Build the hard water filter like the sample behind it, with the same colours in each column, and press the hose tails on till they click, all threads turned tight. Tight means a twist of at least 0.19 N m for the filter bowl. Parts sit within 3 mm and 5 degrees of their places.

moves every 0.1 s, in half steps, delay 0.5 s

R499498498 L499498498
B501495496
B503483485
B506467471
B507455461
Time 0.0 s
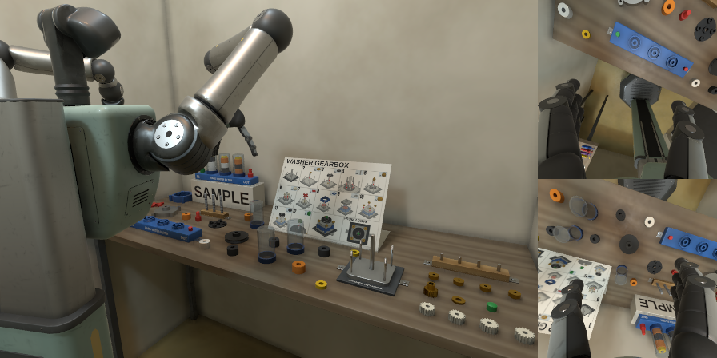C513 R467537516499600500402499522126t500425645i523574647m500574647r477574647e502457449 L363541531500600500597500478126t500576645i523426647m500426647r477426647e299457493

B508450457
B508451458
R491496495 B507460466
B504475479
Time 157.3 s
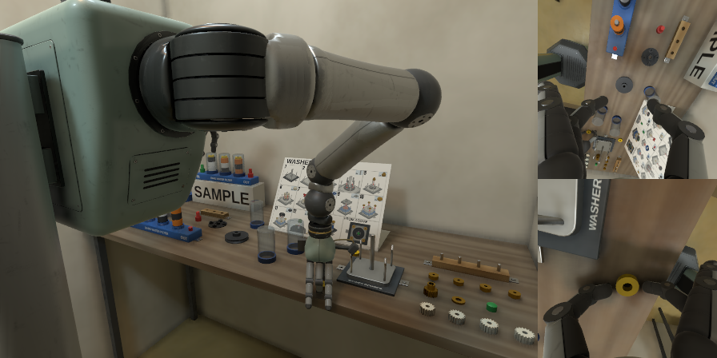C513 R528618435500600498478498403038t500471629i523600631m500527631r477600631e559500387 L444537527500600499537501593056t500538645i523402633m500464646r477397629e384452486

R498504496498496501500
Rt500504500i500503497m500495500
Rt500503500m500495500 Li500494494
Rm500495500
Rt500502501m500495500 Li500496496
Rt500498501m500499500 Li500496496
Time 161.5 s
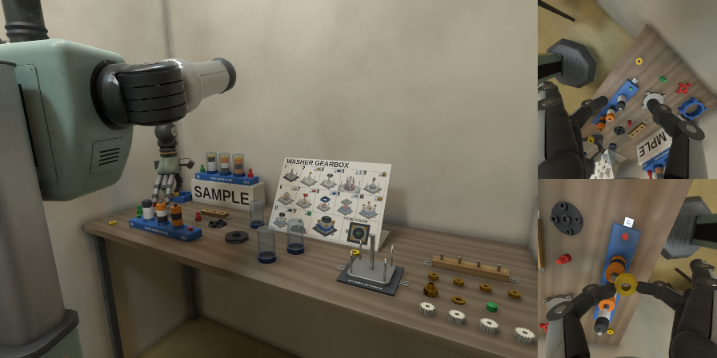C513 R409576525500600498480498402025t500476628i523590639m500518631r477590639e467478485 L333537555501600499496501600056t500538645i523402633m500464646r477397629e297451492

hold
hold
hold
Li500496496
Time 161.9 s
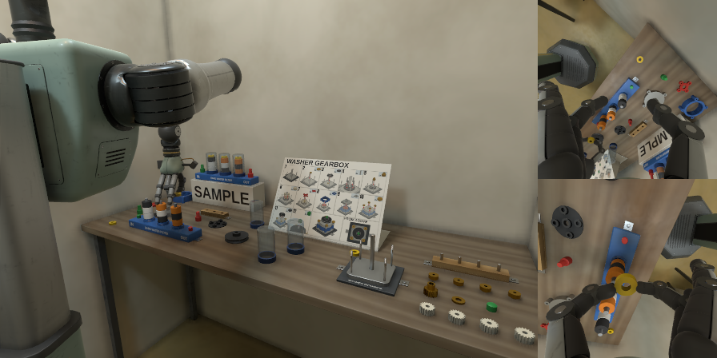C513 R411576524499600498480498402025t500476628i523590639m500518631r477590639e467478485 L336536554500600500496500600056t500538645i523402633m500464646r477397629e297451492

hold
hold
hold
hold
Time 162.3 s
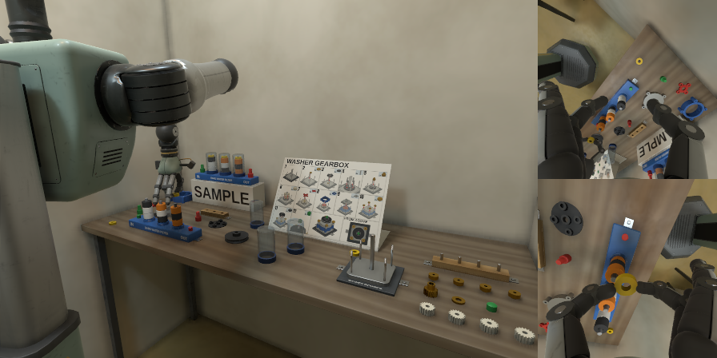C513 R410577524500600498480498402025t500476628i523590639m500518631r477590639e466478485 L335537555500600499496501600056t500538645i523402634m500464646r477397629e297452492

Li500496497
R500500500
R486508519
R475518532 Li500496496
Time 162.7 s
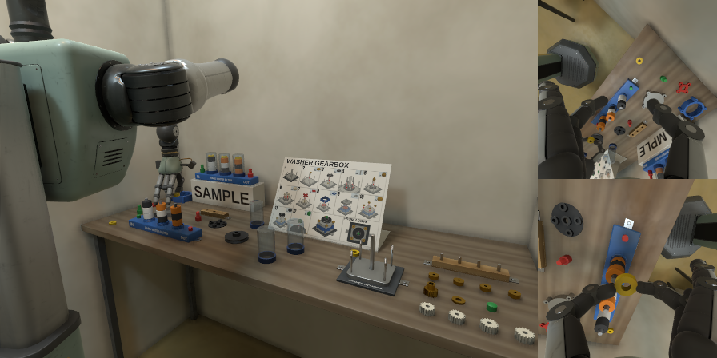C513 R410576524500600498480498402025t500476628i523590639m500518631r477590639e466478485 L335537555500600499496501600056t500538645i523403634m500464646r477397629e297452492

R475530532
R483534522 Li500496497
R495520509 Li500497498
Li500497497
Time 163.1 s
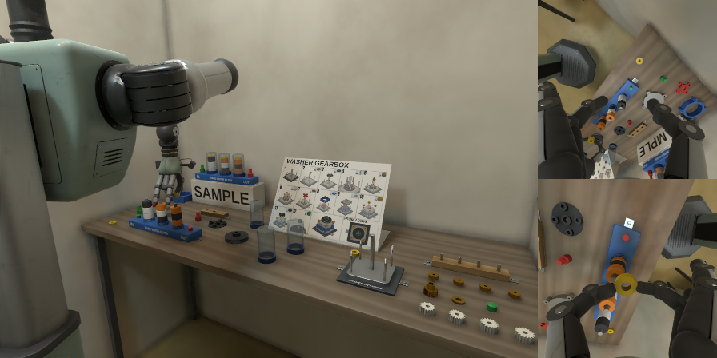C513 R410577525500600498480498402025t500476628i523590639m500518631r477590639e466478485 L335537555500600499496501600056t500538645i523401632m500464646r477397629e297452492

hold
Li500498498
hold
R499500498 L499500498
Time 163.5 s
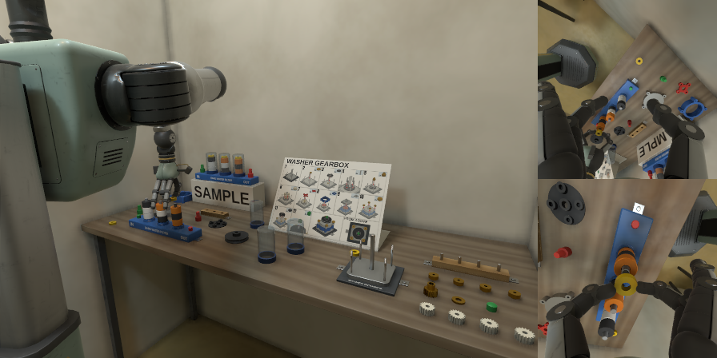C513 R405583532500600498480498402025t500476628i523590639m500518631r477590639e457483487 L335537555500600499496501600056t500538645i523399631m500464646r477397629e297452492

R499500498
R498498496
hold
hold
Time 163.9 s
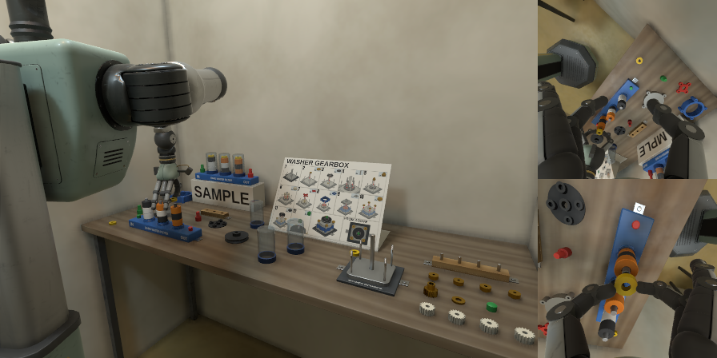C513 R405583532499600498480498402025t500476628i523590639m500518631r477590639e457484487 L335537554500600499496501600056t500538645i523400631m500464646r477397629e297451492

hold
hold
hold
hold
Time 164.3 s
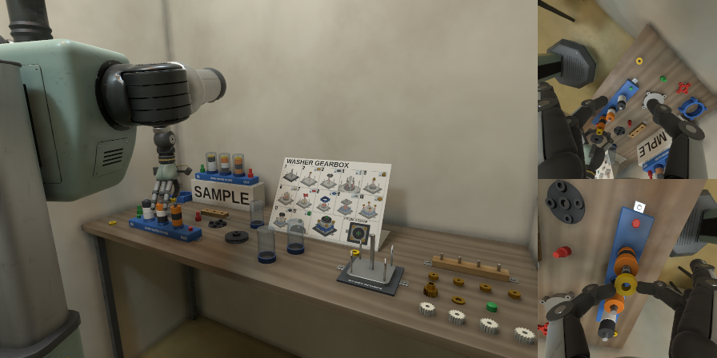C513 R404584532499600498480498402025t500476628i523590639m500518631r477590639e456484487 L335537555500600499496501600056t500538645i523399630m500464646r477397629e297452492

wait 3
R506500498
R509502496
R510502494
R512500493
R510500494
R509502496
R507504495
R505506496
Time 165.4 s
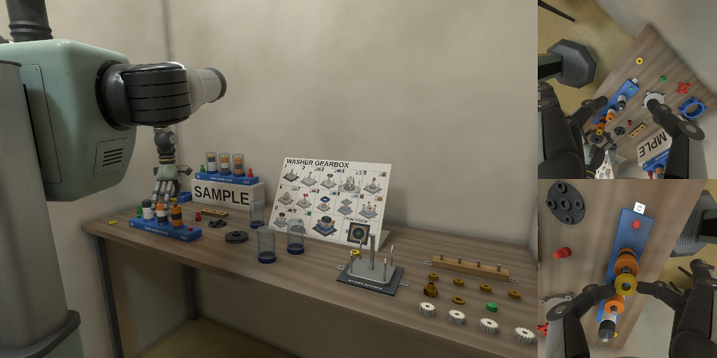C513 R405584532500600498480498402025t500476628i523590639m500518631r477590639e457484487 L335537555500600499496501600056t500538645i523399630m500464646r477397629e297452492

R501506497
R499506498
R499506498
R501508497
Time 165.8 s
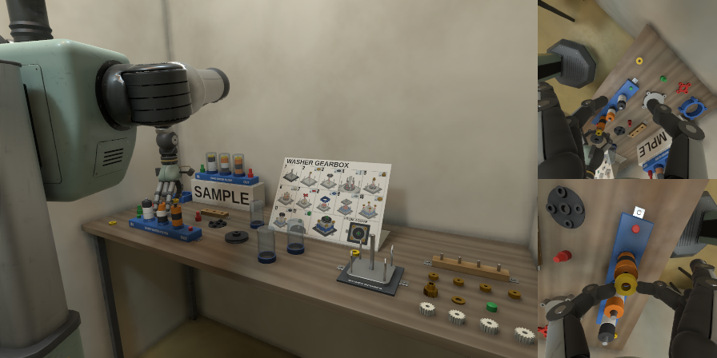C513 R407584531500600498480498402025t500476628i523590639m500518631r477590639e459484487 L335537555500600499496501600056t500538645i523399630m500464646r477397629e297452492

R503508497t500502500m500496499
R503508497
R503506497t500502500
R501506497t500503499
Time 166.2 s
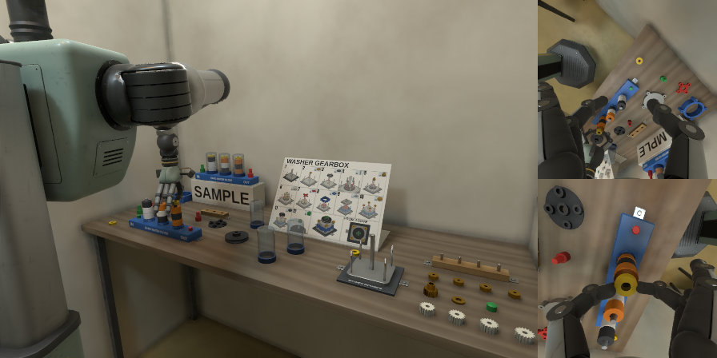C513 R407586531500600498480498402025t500476628i523590639m500518631r477590639e459485487 L335537555500600499496501600056t500538645i523399630m500464646r477397629e297452492

Rm500498499
R503498497m500497499
Rt500503500i500499501m500496499r500498501
Ri500498502r500497502
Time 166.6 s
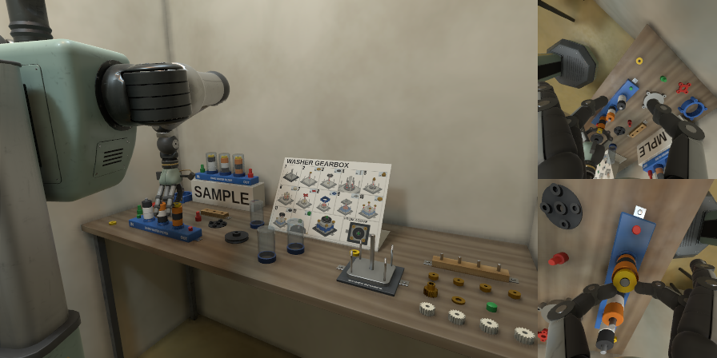C513 R407588531499600498480498402021t500477628i523590639m500516630r477590639e459486487 L335537555500600499496501600056t500538645i523399630m500464646r477397629e297452492

R501498497i500497502r500497502
hold
hold
R501498497500498500500
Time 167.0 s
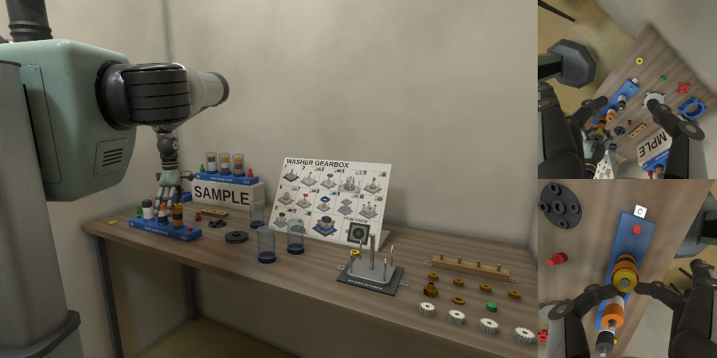C513 R407589531500600498480498402020t500478628i523590639m500516630r477590639e459487487 L335537555500600499496501600056t500538645i523399630m500464646r477397629e297452492

Rt500501500m500498500
R501498497500498500500t500499500i500501500m500501500
Rr500501500
Rt500498500m500502500
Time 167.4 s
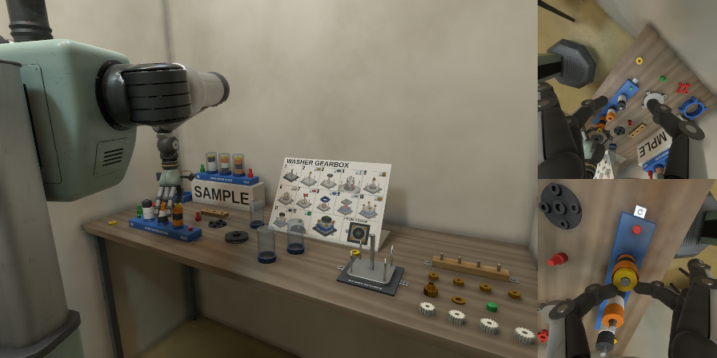C513 R407589531499600498480498402019t500479629i523587641m500516630r477587640e459487487 L335537555500600499496501600056t500538645i523399630m500464646r477397629e297452492

Rt500498500m500502500
Rt500497500m500503500r500499500
Rt500494500i500506496m500508500r500505496
R503498497t500491500i500509494m500511500r500508494
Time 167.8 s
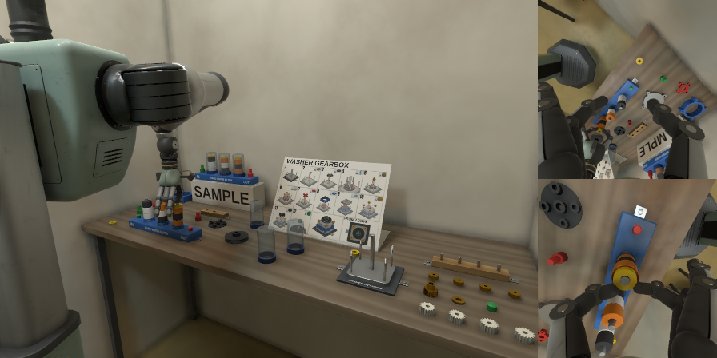C513 R407589531500600498481498402018t500479629i523587641m500515631r477587641e458487488 L335537555500600499496501600056t500538645i523399630m500464646r477397629e297452492

R505498496t500489502i500509494m500512500r500512491
Rt500492501i500507494r500510492
Rt500496501i500505496m500505500r500507494
Rt500499500r500504497
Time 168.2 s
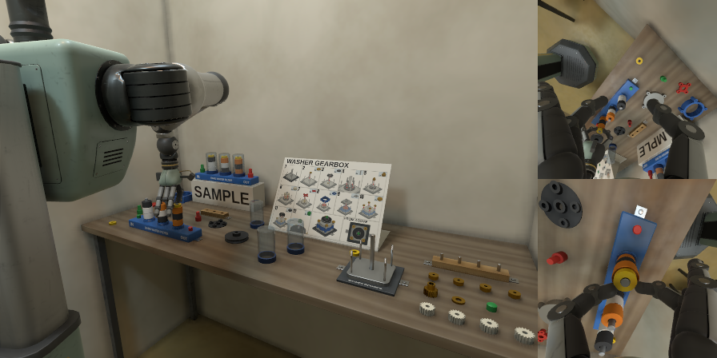C513 R407589531500600498481498402023t500477629i523588641m500518631r477588641e458487488 L335537555500600499496501600056t500538645i523399630m500464646r477397629e297452492

Rr500502498
Ri500504496r500501499 Lt500502501m500498501
Ri500503497 Lt500511503m500489502
Ri500503497 Lt500521504m500476503
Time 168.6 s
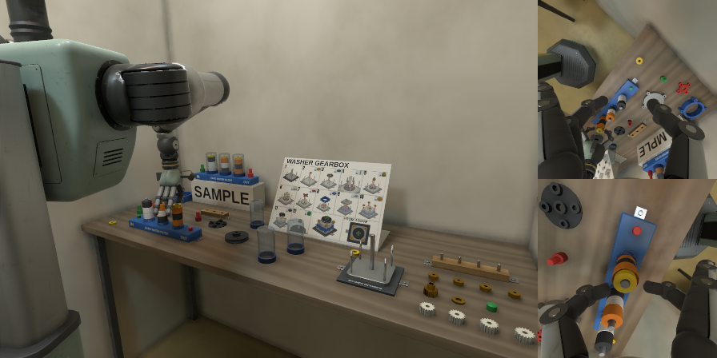C513 R408589531500600498481498402045t500467630i523596635m500530631r477598633e459487487 L335537555500600499496501600056t500538645i523399630m500464646r477397629e297452492

Lt500531501m500468500
Lt500528498m500473498
Lm500484497
Lt500510497
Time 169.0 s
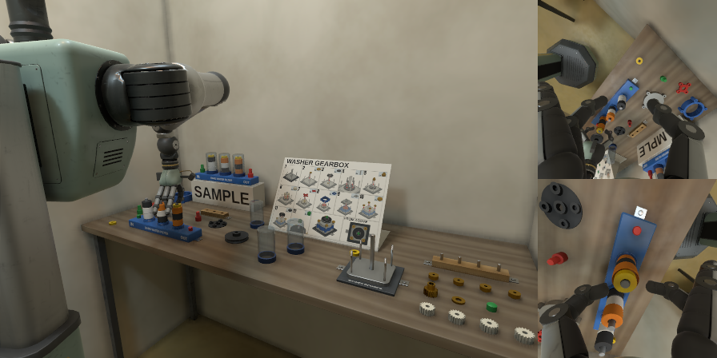C513 R407589531500600498481498402048t500466629i523600632m500532631r477602629e459487487 L335537555500600499496501600059t500539645i523399630m500463647r477397629e297452492

hold
hold
R507476495i500503497m500499500 L500522500t500498499i500499499m500503500
R518454490500504500500t500502500i500502498m500495499r500498502 L496548506t500494500m500507500
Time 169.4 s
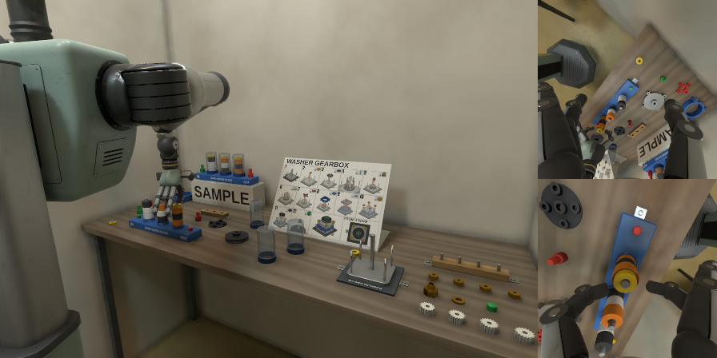C513 R407589531500600498481498402048t500466629i523599632m500532631r477602629e459487487 L335537555500600499496501600122t500569647i523399630m500430648r477397629e297452492

R549458482500516500500t500500501i500503497m500499500r500501500 L493572509t500491500m500509500
R583474471500528500500t500501500i500503498 L493586514t500490499m500510499
R604488463500532500500 L494594516t500491499i500498498m500510499
R606496462500532500500i500504496 L495594515t500492499m500511499e508562529
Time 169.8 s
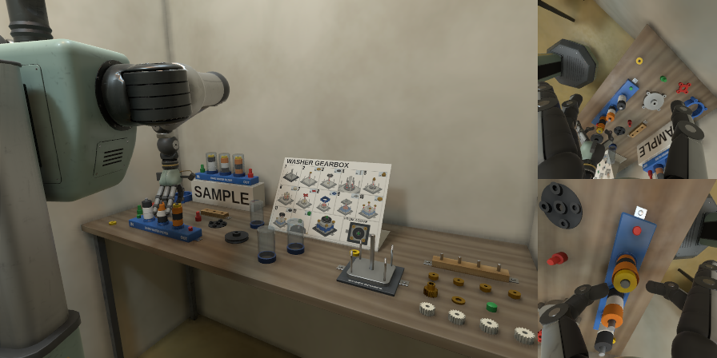C513 R408588531500600498481498402048t500466629i523599632m500532631r477602629e459487487 L335537555500600500496500600126t500575645i523399630m500426647r477397629e297452492

R607502461500534500500t500500499 L490598513500500500500t500493500m500511500e508570529
R602504464500534500500 L488594514t500494500m500511500e509576527
R599502463500534500500 L488592514t500493500m500511498e512574523
R604502463499534498500 L488596512t500492500m500511494e516580522
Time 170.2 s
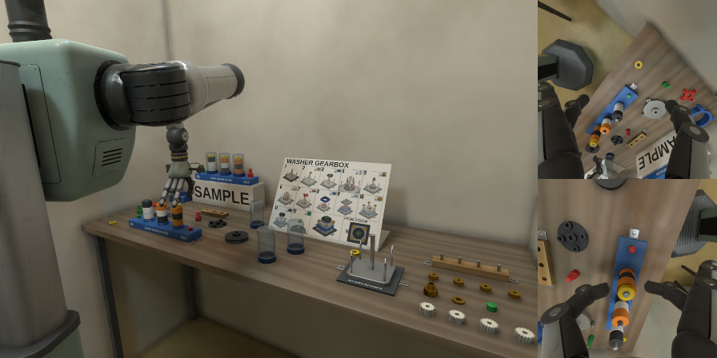C513 R420581527500600499467498405045t500467630i523600632m500530631r477603629e471482484 L333554558500600499496501600109t500564645i523399631m500438647r477397629e297459496

R604502463500532500500 L493592514t500492500m500511490e521574519
R604504463500532500500 L490596513501500502500t500491499m500511486
R604504463500534500500 L492594512t500491496m500504493
R601504462499532498500 L494588511t500491493m500504494e535574511
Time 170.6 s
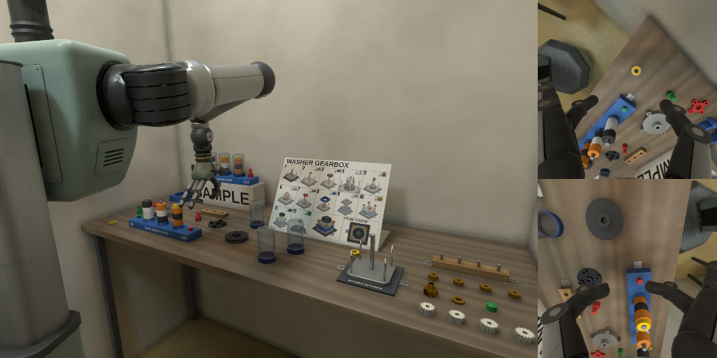C513 R443581519499600499444499417046t500467629i523603629m500530631r477603629e492482475 L331576562500600498496502600088t500557645i523400632m500451646r477397629e297474502

R604502463499534498500e549504436 L494572507t500491490
R600502465500534500500e543502437 L496548502t500491488
R599500463500532500500e538504436 L498524501t500496494
R601502462499532498500e535508438 Lt500498495
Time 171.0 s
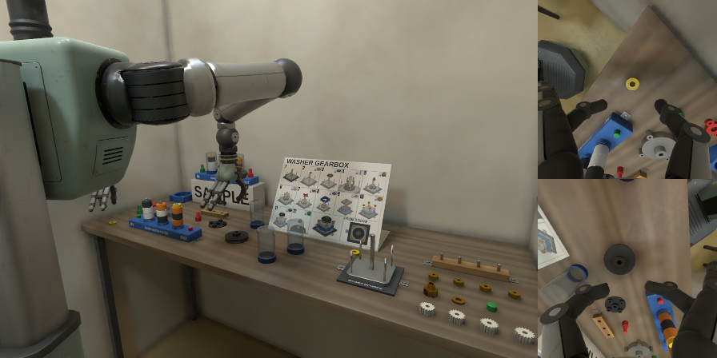C513 R466582512499600500425499434046t500467629i523603629m500530631r477603629e509483461 L329597565500600498496502600064t500548645i523400632m500467634r477397629e301489506

R602502464499534498500e527510445 Lt500499497
R602502464500534500500e524510444 Lt500498498
R597502463500532500500e518510451 Lt500499503i500498498m500504499r500501501
R600502465499534498500e515510457 Lt500501501i500497497m500500501r500499500
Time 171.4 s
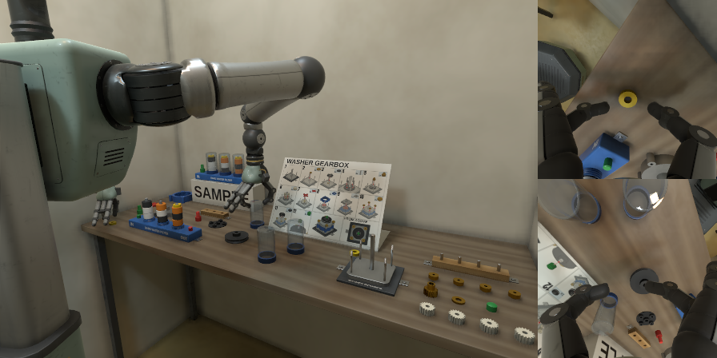C513 R489583504498600500411498455046t500467629i523603629m500530631r477603629e521484446 L328612567500600498496502600049t500536634i523400632m500469631r477397629e307501507

R600502465501534497500e512510460 Lt500499500i500497498m500502500r500500501
R599502463501532497500e512508460 Lt500498498i500496496m500498501
R601502462500532500500e506506474 Li500497497m500499500
R599504463500534500500 Lt500499499i500499499r500499499
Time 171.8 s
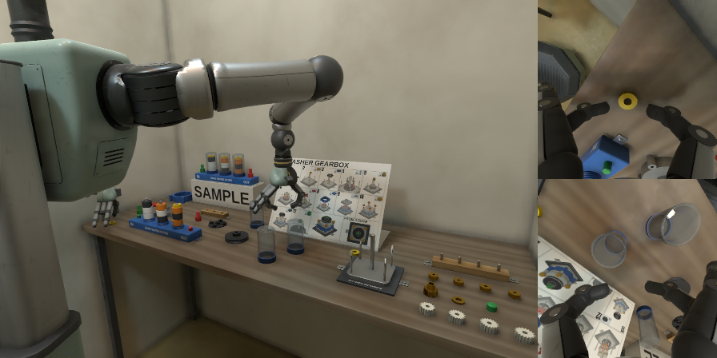C513 R511584496498600500402498479046t500467629i523603629m500530631r477603629e528486431 L328612568500600498496502600047t500534629i523400632m500469630r477397629e307502507

R598508465499534498500
R593516468499532498500
R583540470501532497500
R569564473501532497500
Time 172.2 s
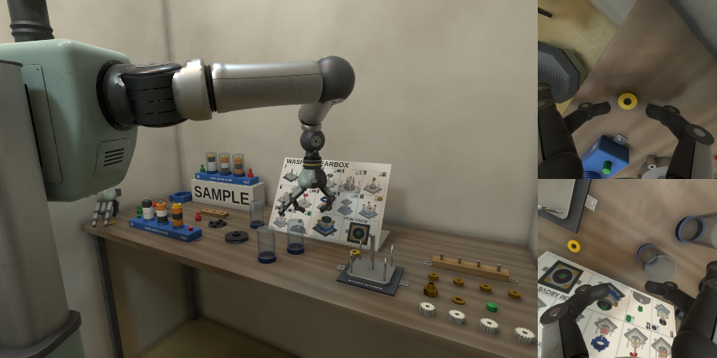C513 R534585489498600500400498504046t500467629i523603629m500530631r477603629e532489420 L328612568500600498496502600045t500533630i523398630m500470631r477398630e307502507

R544584481499532498500
R520592491500532500500
R505580496502526499500
R498558496501518497500
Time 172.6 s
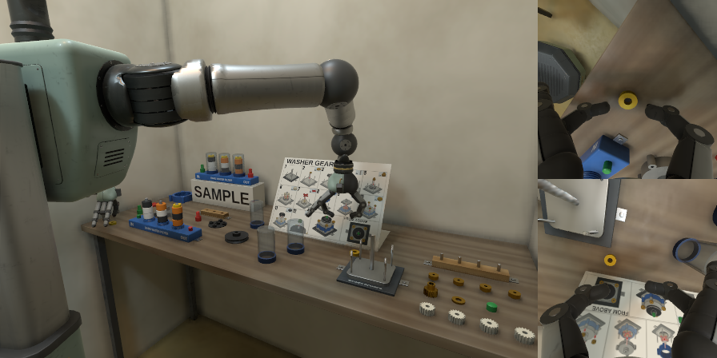C513 R556589482498600501405498530046t500467629i523603629m500530631r477603629e532491417 L328612568500600498496502600046t500533629i523398629m500470631r477398629e307502507

R497528497501510497500
hold
hold
hold
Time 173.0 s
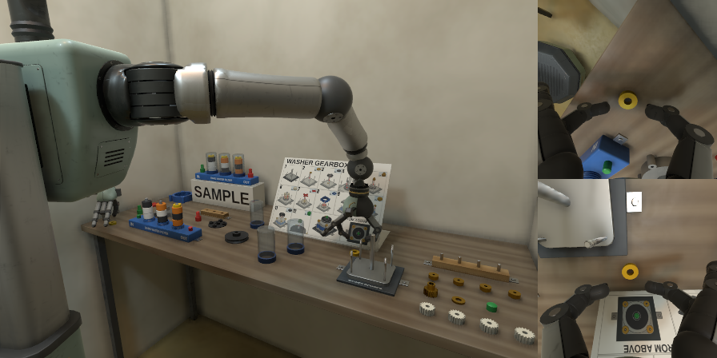C513 R565608479497600500415497552046t500467629i523603629m500530631r477603629e531498423 L328612568500600498496502600046t500533629i523398629m500470631r477398629e307502507

hold
hold
R496496500 L497498497
R494496500 L494498496
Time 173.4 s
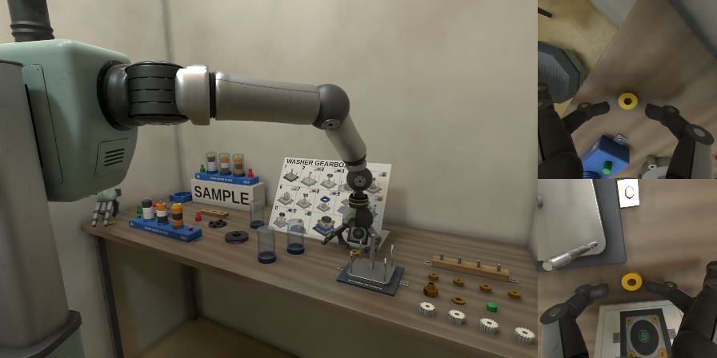C513 R565614479498600501418498558046t500467629i523603629m500530631r477603629e530502425 L328612568500600498496502600046t500533629i523398629m500470631r477398629e307502507

hold
R497496499
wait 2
L499502498t500499500m500503500
L501504497t500497500
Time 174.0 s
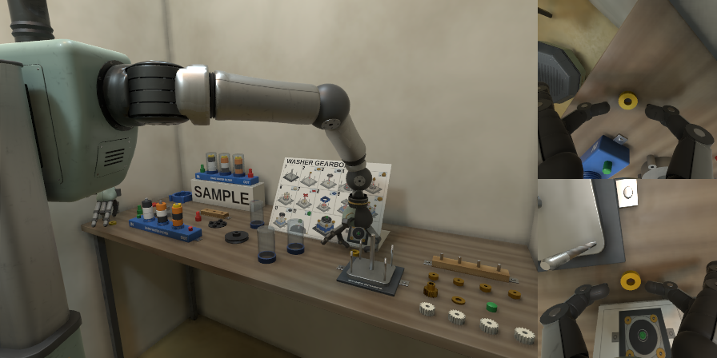C513 R564614479498600501418498558046t500467629i523603629m500530631r477603629e530502424 L328612567500600498496502600046t500533629i523398629m500470631r477398629e307502507

L502508499
L502508499
L503508497
L501508497
L499508498
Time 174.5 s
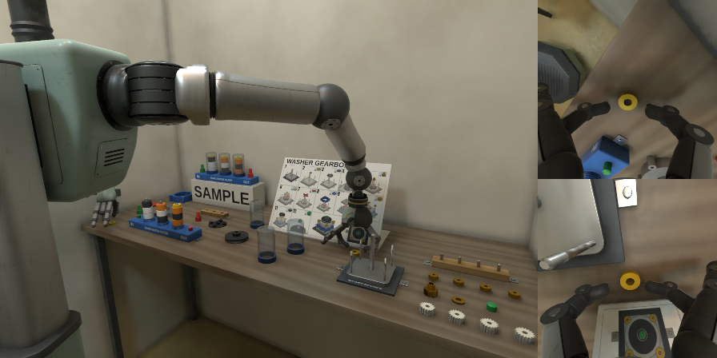C513 R564614479498600501418498558046t500467629i523603629m500530631r477603629e530502425 L328612568500600498496502600044t500532629i523398629m500471631r477398629e307502507

L499508498
L498510496
L498510496
L499510498
